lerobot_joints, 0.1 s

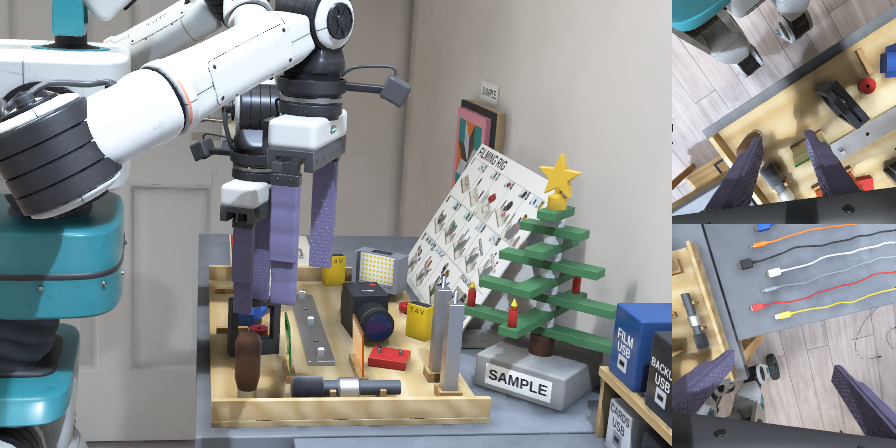R joints 133 82 -106 117 -72 111 -117, 330 -390 252, 0 0 -100, -42 -91 0, 128. L joints 125 -10 -114 99 -55 60 64, 310 -96 129, 0 0 -100, 46 89 0, 55. Torso joints 387. Base. Camera 173 -1322 535, 19 95 -24, 98 -19 5
{"right_j1.pos": 133.3, "right_j2.pos": 82.1, "right_j3.pos": -106.3, "right_j4.pos": 117.5, "right_j5.pos": -72.0, "right_j6.pos": 110.8, "right_j7.pos": -117.2, "right_grip.pos": 100, "left_j1.pos": 125.3, "left_j2.pos": -10.1, "left_j3.pos": -113.9, "left_j4.pos": 98.8, "left_j5.pos": -54.5, "left_j6.pos": 59.6, "left_j7.pos": 64.0, "left_grip.pos": 43, "t1.pos": 386.6, "forward.pos": 0.0, "left.pos": 0.0, "turn_left.pos": 0.0}

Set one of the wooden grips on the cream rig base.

{"right_j1.pos": 133.3, "right_j2.pos": 82.1, "right_j3.pos": -106.3, "right_j4.pos": 117.5, "right_j5.pos": -71.9, "right_j6.pos": 110.8, "right_j7.pos": -117.2, "right_grip.pos": 100, "left_j1.pos": 125.0, "left_j2.pos": -10.7, "left_j3.pos": -114.6, "left_j4.pos": 96.1, "left_j5.pos": -53.9, "left_j6.pos": 59.9, "left_j7.pos": 65.9, "left_grip.pos": 43, "t1.pos": 386.6, "forward.pos": 0.0, "left.pos": 0.0, "turn_left.pos": 0.0}
